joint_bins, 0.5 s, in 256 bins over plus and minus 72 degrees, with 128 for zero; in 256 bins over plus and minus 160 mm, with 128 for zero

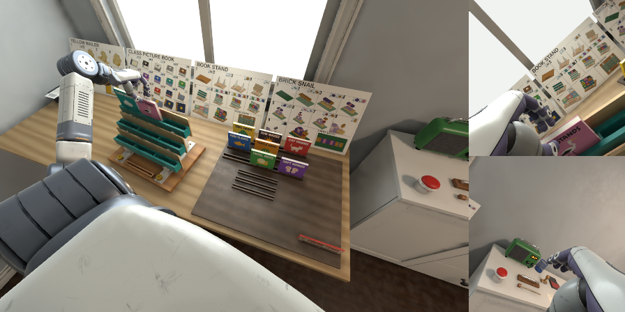R joints -29 65 31 130 36 -42 38, 501 -405 380, 53 0 -85, 85 0 53, 96, tips 15 -12 123, 21 106 124, 4 106 125, -13 107 122, -28 104 102. L joints -6 51 53 84 63 -78 -30, 406 702 313, 18 2 -98, -98 -13 -18, 20, tips 15 -29 124, 23 -64 125, 6 -64 125, -10 -40 66, -21 -40 59. Torso joints 809. Base. Head 37 52. Camera 110 45 753, 49 36 -79, 60 -80 0

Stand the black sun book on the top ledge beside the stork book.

128 128 128 128 128 128 128 255 128 128 128 128 128 128 128 128 128 128 128 128 128 128 128 134 127 112 146 118 130 153 66 128 130 128 128 127 128 128 126 128 128 128 128 128 129 129 128 128 128 128 128 128
